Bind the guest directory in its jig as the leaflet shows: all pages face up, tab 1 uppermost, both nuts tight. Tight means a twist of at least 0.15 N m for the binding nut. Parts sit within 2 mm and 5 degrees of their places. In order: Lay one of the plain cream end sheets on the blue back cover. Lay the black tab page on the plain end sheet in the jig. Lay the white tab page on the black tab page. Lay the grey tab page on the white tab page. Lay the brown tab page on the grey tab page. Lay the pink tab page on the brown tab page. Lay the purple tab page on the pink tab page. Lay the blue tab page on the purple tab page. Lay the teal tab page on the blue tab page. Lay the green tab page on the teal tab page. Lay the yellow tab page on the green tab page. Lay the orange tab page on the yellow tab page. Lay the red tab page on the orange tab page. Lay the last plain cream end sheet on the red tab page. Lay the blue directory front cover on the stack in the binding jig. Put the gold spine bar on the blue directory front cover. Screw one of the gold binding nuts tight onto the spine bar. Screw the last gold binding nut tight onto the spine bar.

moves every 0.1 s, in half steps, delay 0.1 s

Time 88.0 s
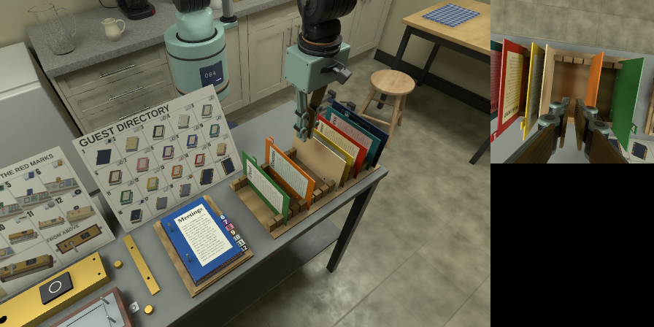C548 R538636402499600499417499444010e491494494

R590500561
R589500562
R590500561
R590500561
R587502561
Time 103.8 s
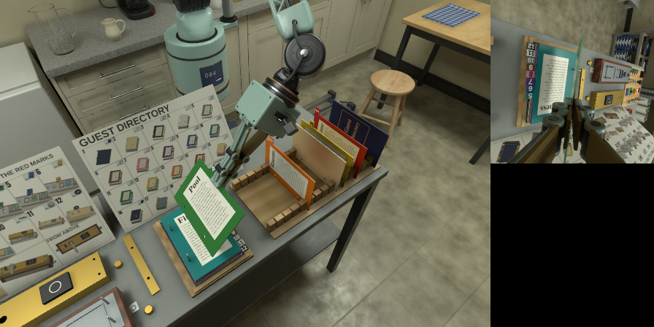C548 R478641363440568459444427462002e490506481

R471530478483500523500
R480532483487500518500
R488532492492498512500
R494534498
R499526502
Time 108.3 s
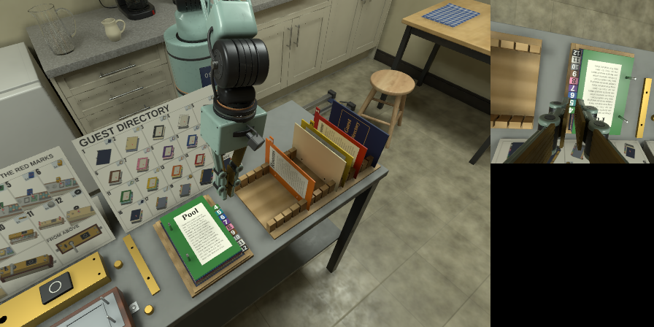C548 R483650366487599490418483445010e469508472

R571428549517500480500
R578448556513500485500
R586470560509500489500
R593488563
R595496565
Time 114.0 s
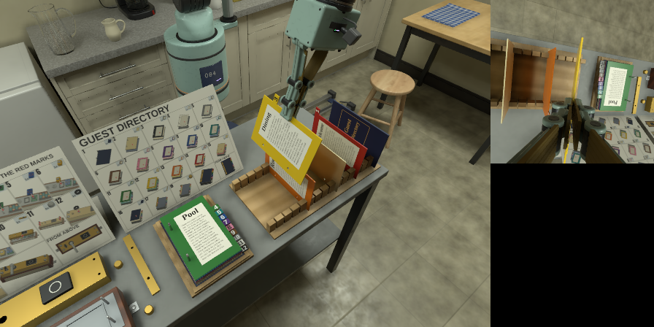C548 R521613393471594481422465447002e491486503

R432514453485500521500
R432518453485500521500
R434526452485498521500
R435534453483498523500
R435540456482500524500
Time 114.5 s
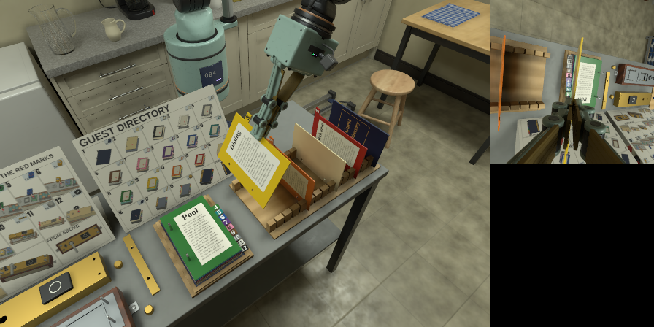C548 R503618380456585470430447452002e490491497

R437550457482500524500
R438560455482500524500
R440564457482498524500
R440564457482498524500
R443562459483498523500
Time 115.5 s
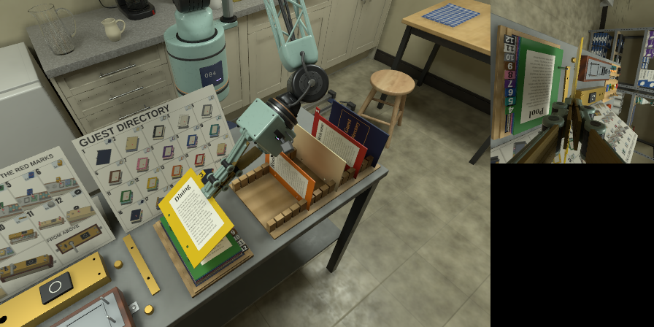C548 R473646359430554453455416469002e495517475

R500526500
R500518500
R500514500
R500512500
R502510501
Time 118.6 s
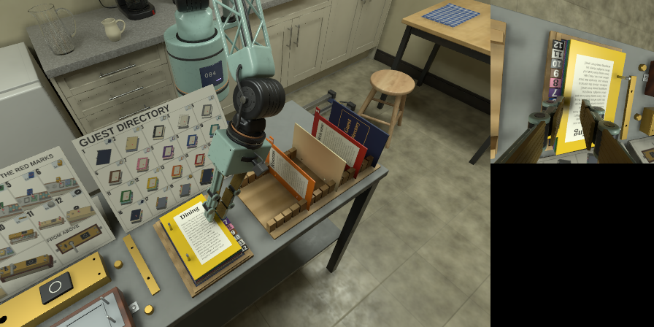C548 R474670360465591477425458449030e477518467

hold
hold
R502480501506500492500
R505456504509500486480
R515430510512500479500
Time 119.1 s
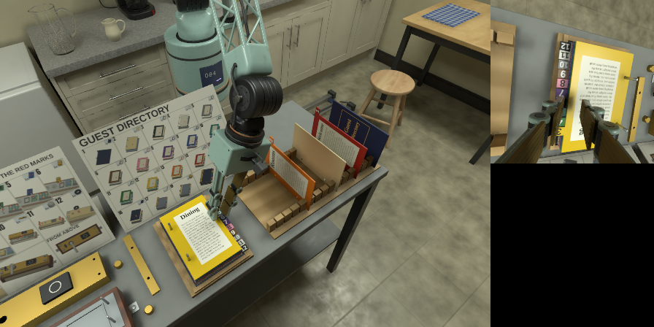C548 R476669361470593480423464447030e475517467

R527420520518500476500
R541412529519500474500
R554416538518500476500
R566422546517500477500
R571432549515500479500
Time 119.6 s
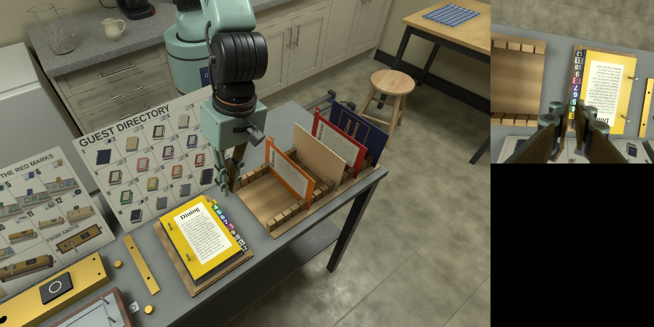C548 R484648367489599491418486444010e468506474

R578450556513500485500
R586470560511500491500
R593488563507500495500
R593496563
R590500563
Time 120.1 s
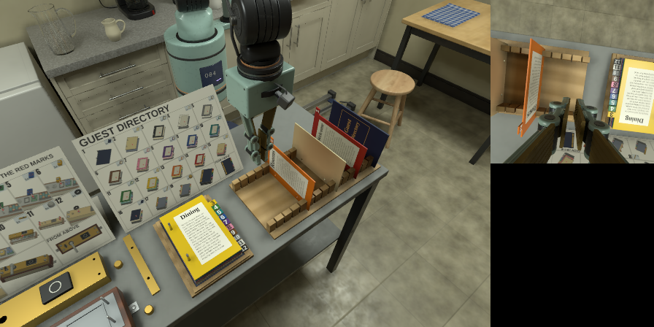C548 R506636382499600499417499444010e474497483

R583506557
R559528542
R532548522
R510558506
R502554501
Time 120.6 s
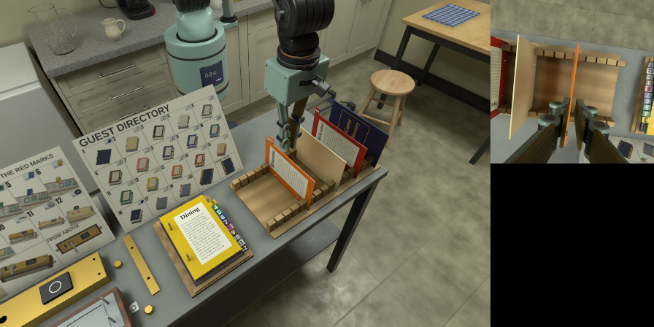C548 R524641395499600499417498444010e484496488

R500546500
R500538500
R500522500
hold
hold
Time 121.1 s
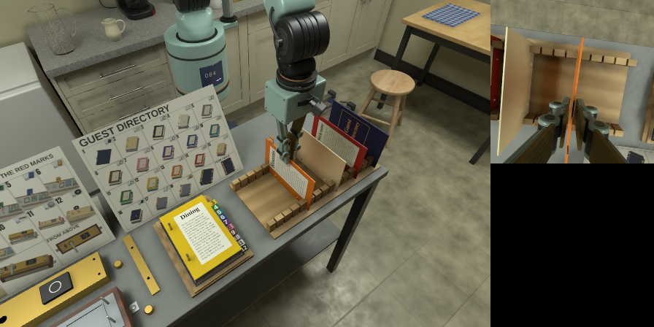C548 R524653395499600500417500444010e486501484

hold
R500502500500500500490
hold
R500500500
hold
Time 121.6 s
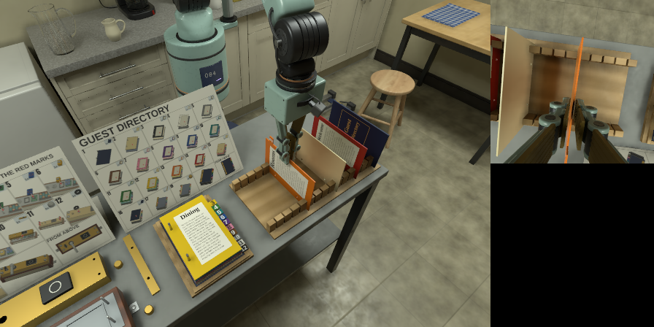C548 R524653395500600500417500444004e486501484

hold
hold
R500496500
R500480500
R500458500
R500436500
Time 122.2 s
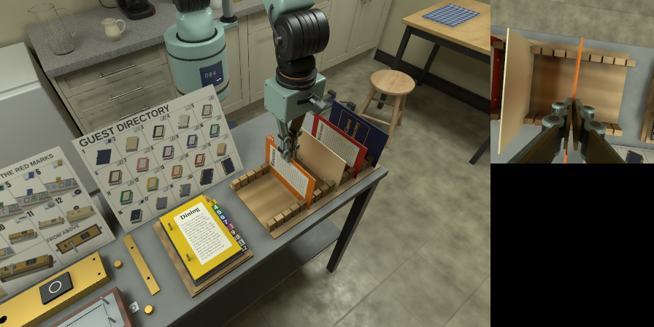C548 R524650395500600500417500444002e485500485

R500426500
R500430500
R500444500
R500472500
R500490500
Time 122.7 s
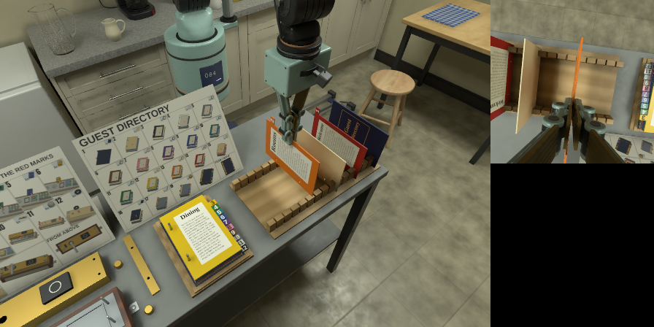C548 R524633395500600500417500444002e483493491

hold
hold
R488498492496500505500
R475498484492500509500
R461496472489500517500
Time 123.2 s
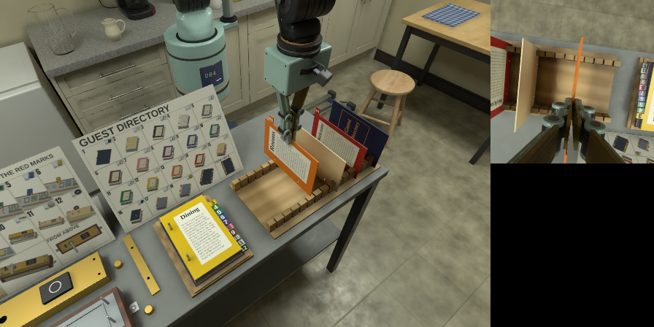C548 R522632394498600499418497444002e483493491

R452498464485500521500
R444498461482500527500
R440500460481500529500
R440502460480500530500
R438506458477500530500
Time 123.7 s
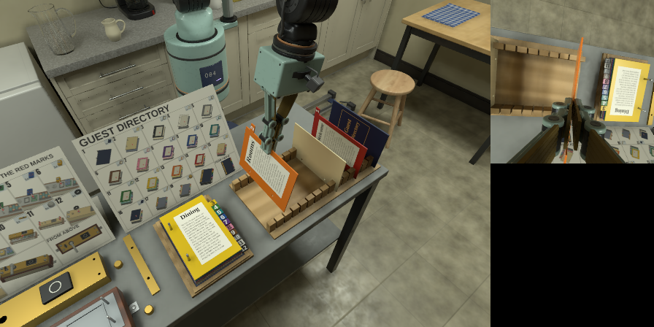C548 R508632384479597486420475445002e484494491

R440508457477500530500
R438512458478500532500
R438518458479500534500
R438522458476500535500
R440526457475500536500
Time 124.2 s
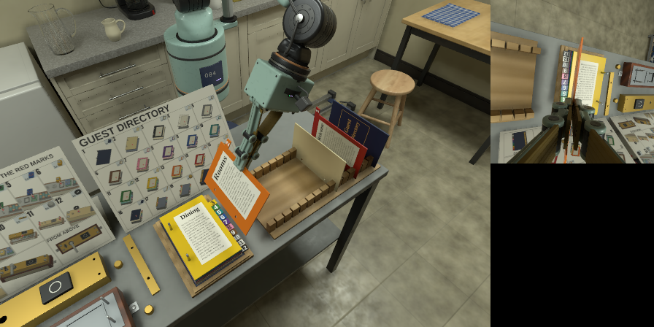C548 R493635374457586472429449452002e487498488

R441528458475498536500
R442532457476498535500
R444532461477498533500
R453532466480498527500
R464532475485500521500
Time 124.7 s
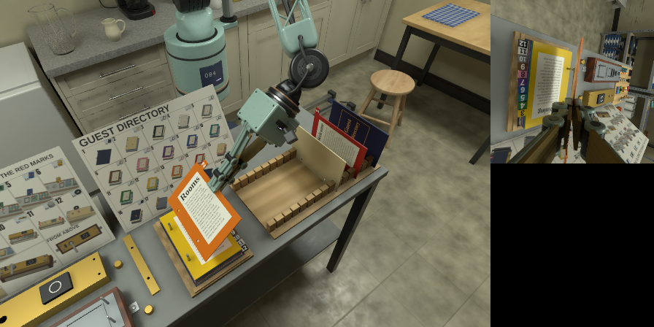C548 R476644361434561455450421465002e493511479

R480534486491500514500
R491538495
R500528500
R502518501
R500512500
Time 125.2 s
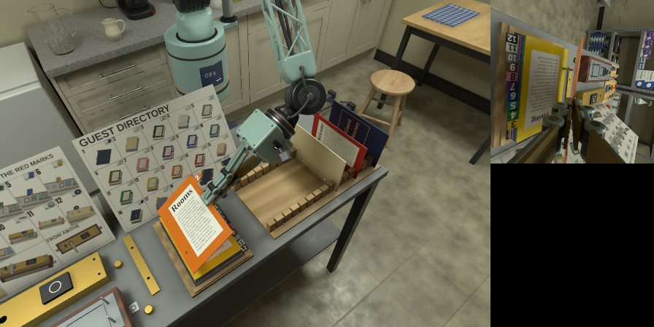C548 R472651359430553452456415470002e496521472

R499510502
R499508502
R500506500500500500524
R500504500
hold
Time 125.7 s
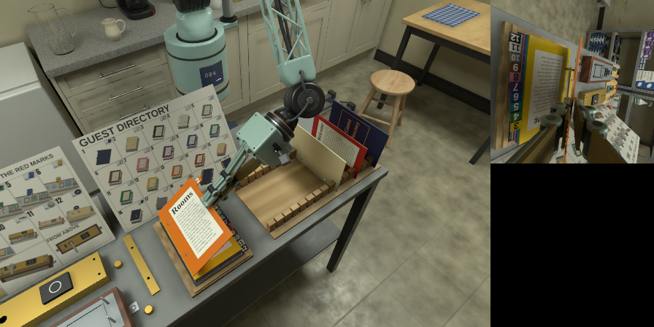C548 R472654359430552452457415470013e497523471

hold
R500502500501500498500
R500508500504500493500
R500514500508500488500
R500516500509500486500
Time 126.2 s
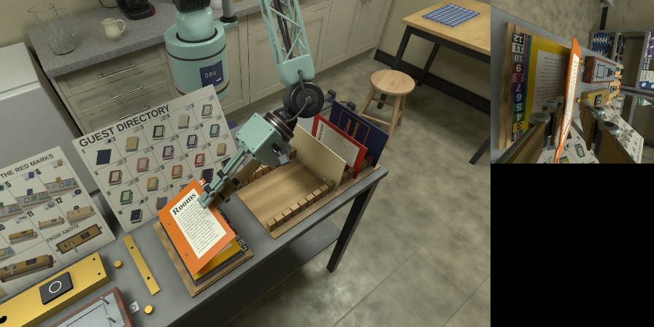C548 R472655359431556453454417469030e496522471

R502518501510500485500
R500516500511500483500
R498516499513500482500
R498516499512500479500
R498516499512498479500
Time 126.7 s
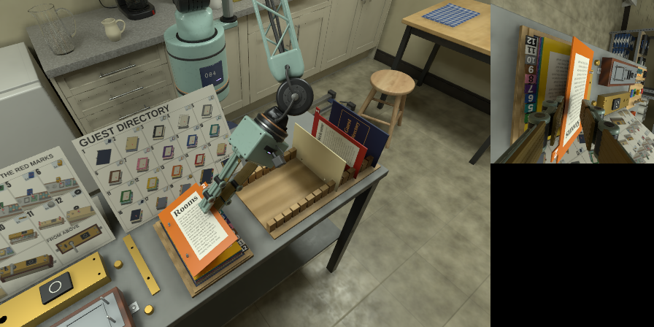C548 R472660359439569460443427461030e491520471

R496514499514498478500
R496514499515500479500
R498514499515500479500
R500516497512500479500
R500520500510500482500
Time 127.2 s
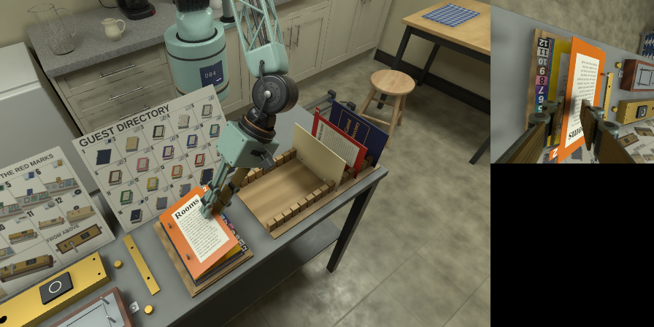C548 R472664358453583469432444453030e482517469

R503522503509500484500
R506520505510500485500
R509514508510498485500
R515508510510498485500
R517504511509500486500
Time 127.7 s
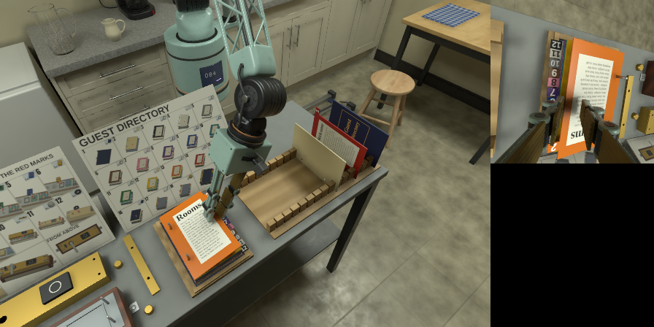C548 R473669359463590475426456449030e477518467

R511502509
R503500503501500496500
hold
hold
R503480503505500494500
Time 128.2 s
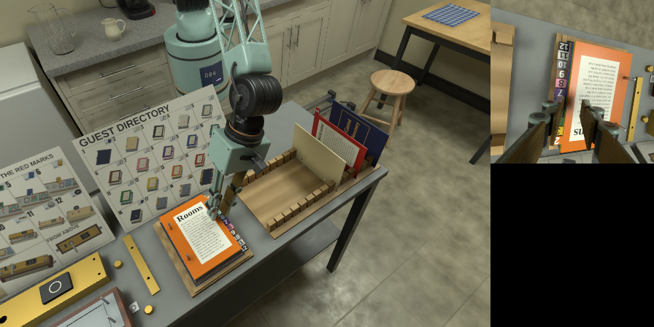C548 R475669361469593478424462448030e475517467

R506456505509500486480
R517428511514500480500
R530418520518500476500
R544412532519500474500
R556414542518500473500
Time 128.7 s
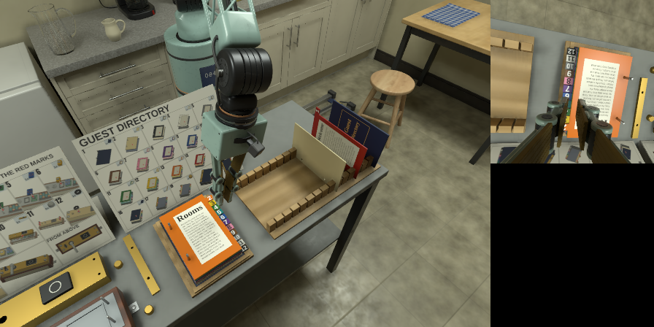C548 R480654364482598488419479445010e470510471

R569424548518500476500
R575432551517500480500
R583454557512500486500
R589476562508500491500
R593490566
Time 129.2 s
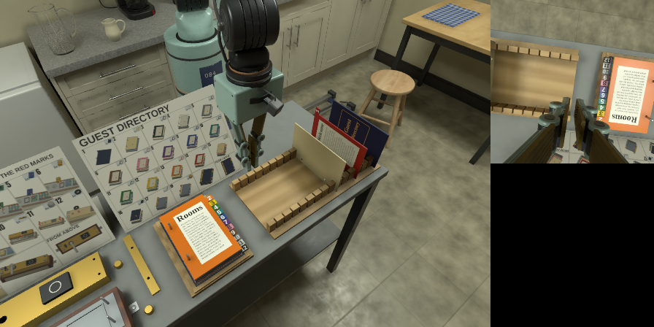C548 R499637378498600498418497443010e470499480

R595498565
R595500565504500498500
R595500565
R593500563
R592498565
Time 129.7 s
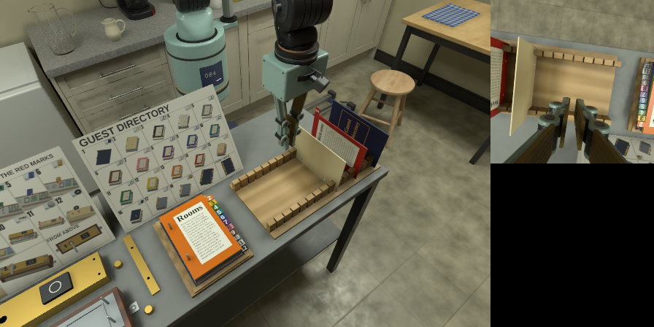C548 R525636395499600499417499444010e482494490

R592500562
R593500563
R592500565
R592500565
R592502562
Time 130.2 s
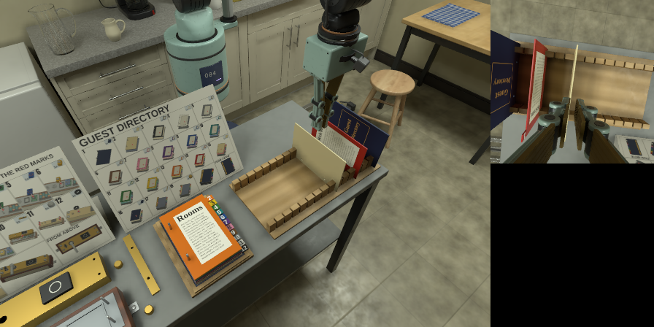C548 R550636413499600499418499443010e496492499

R589506559
R563524543
R533546523
R512558508
R503556500
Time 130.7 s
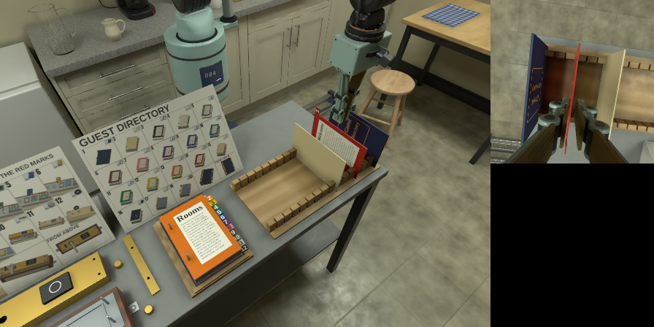C548 R567643424499600500418499443010e507494504

R497548500
R498540499
R500522500
hold
hold
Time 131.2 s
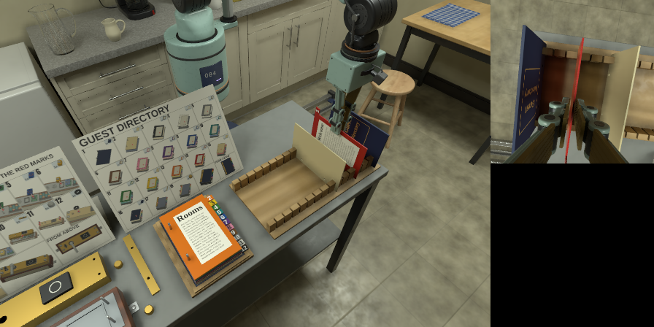C548 R567653424500600500418500443010e509499500

hold
R500500500500500500490
hold
hold
hold
R500496500
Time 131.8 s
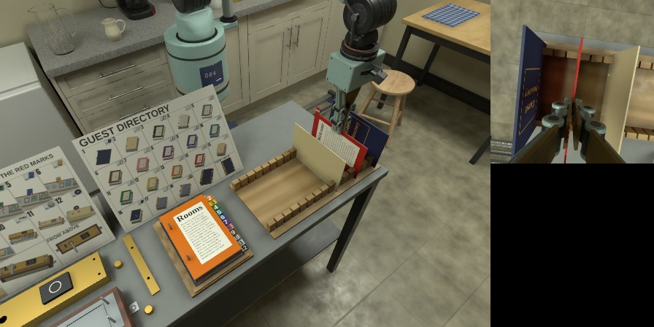C548 R567652424500600500418500443002e509499500

R500480500
R500458500
R500432500
R500412500
R500402500
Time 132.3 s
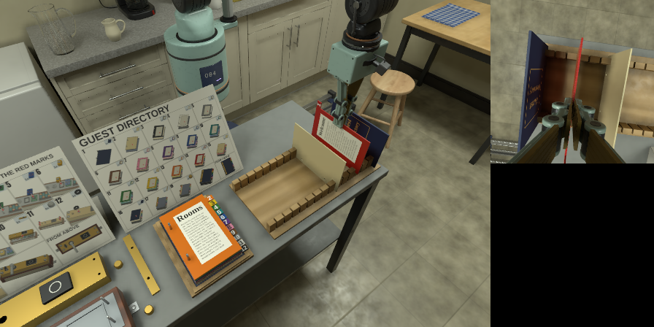C548 R567646424500600500418500443002e507495503

R500398500
R500400500
R500404500
R500422500
R498444499
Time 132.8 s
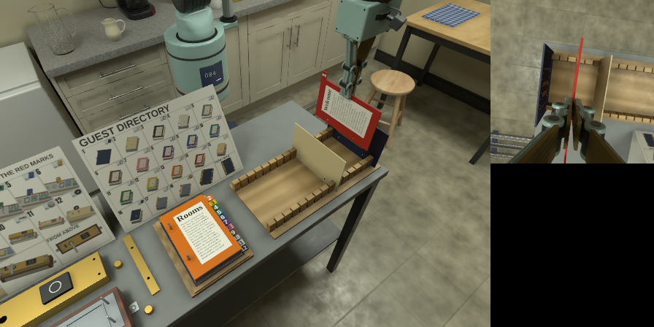C548 R567617424500600499418500443002e501485511

R498472499
R501492498
hold
hold
R486500491497500503500
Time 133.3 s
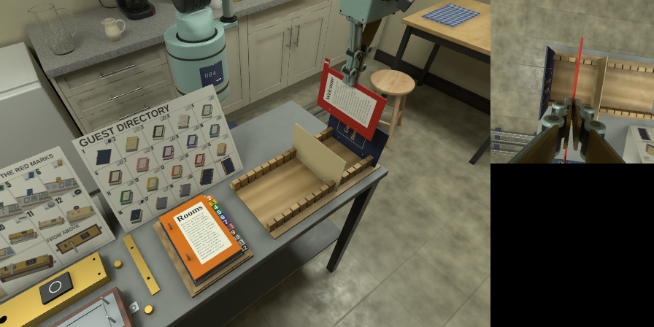C548 R567609424500600500418500443002e500484512

R471500481495500506500
R455502470492500509500
R443502462491500514500
R435502456489500517500
R432504453487500518500
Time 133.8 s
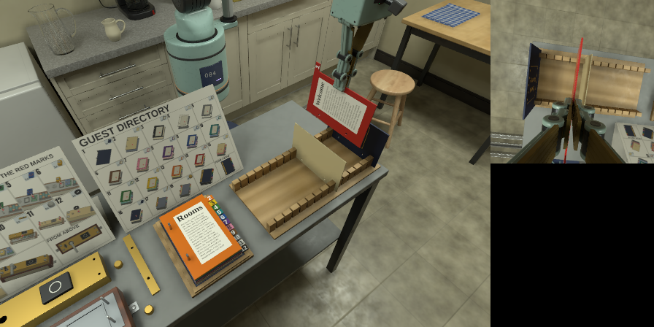C548 R558610418494600496418493444002e498484511

R429504451487500518500
R430506449486500520500
R432508450486500520500
R431508452486500520500
R429508451486500520500
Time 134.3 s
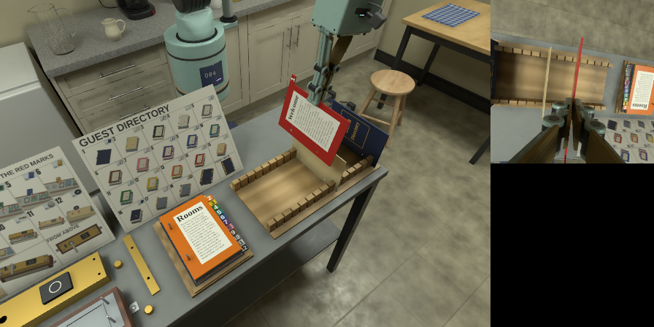C548 R539611405479597486420475445002e496485508

R429510451487500518500
R429512451486500520500
R428512452486500520500
R429512451486500520500
R429512451486498520500
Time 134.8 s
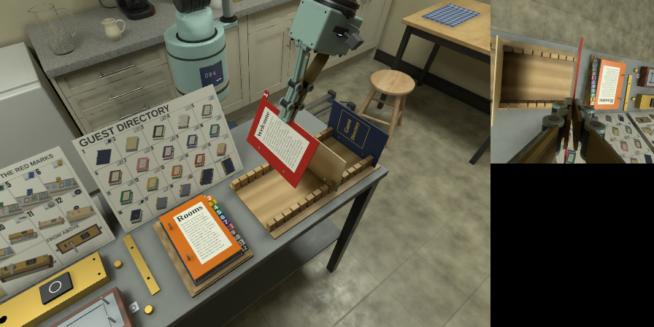C548 R522614393466591478424460448002e494488503

R429518451486498520500
R429522451484500518500
R429530451483500520500
R434538452485498521500
R437550454483498523500
